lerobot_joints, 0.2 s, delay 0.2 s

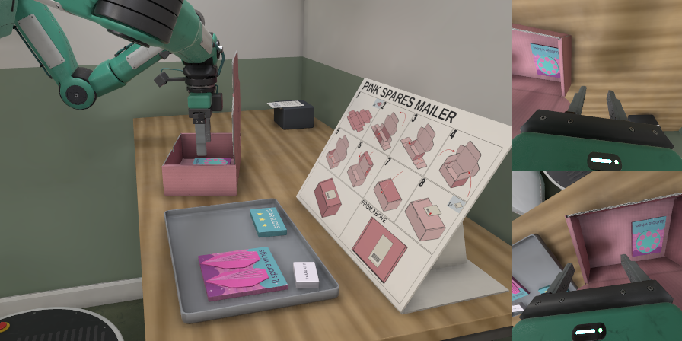R joints 71 31 -99 100 69 -75 88, 528 -106 116, 0 0 -100, 26 97 0, 91. L joints 21 6 -13 103 12 -111 1, 585 192 156, 17 -4 -98, 26 96 0, 41. Torso joints 787. Base. Camera 387 -1108 436, 24 90 -36, 97 -26 0
{"right_j1.pos": 70.5, "right_j2.pos": 31.4, "right_j3.pos": -98.5, "right_j4.pos": 100.5, "right_j5.pos": 69.3, "right_j6.pos": -75.0, "right_j7.pos": 87.9, "right_grip.pos": 82, "left_j1.pos": 21.3, "left_j2.pos": 6.4, "left_j3.pos": -12.9, "left_j4.pos": 103.0, "left_j5.pos": 12.0, "left_j6.pos": -111.4, "left_j7.pos": 1.0, "left_grip.pos": 37, "t1.pos": 787.0, "forward.pos": 0.0, "left.pos": 0.0, "turn_left.pos": 0.0}

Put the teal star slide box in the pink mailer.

{"right_j1.pos": 70.4, "right_j2.pos": 45.9, "right_j3.pos": -100.1, "right_j4.pos": 104.5, "right_j5.pos": 69.6, "right_j6.pos": -70.8, "right_j7.pos": 77.2, "right_grip.pos": 87, "left_j1.pos": 21.4, "left_j2.pos": 6.4, "left_j3.pos": -12.9, "left_j4.pos": 102.8, "left_j5.pos": 11.9, "left_j6.pos": -111.4, "left_j7.pos": 1.0, "left_grip.pos": 37, "t1.pos": 786.6, "forward.pos": -0.1, "left.pos": 0.0, "turn_left.pos": 0.0}
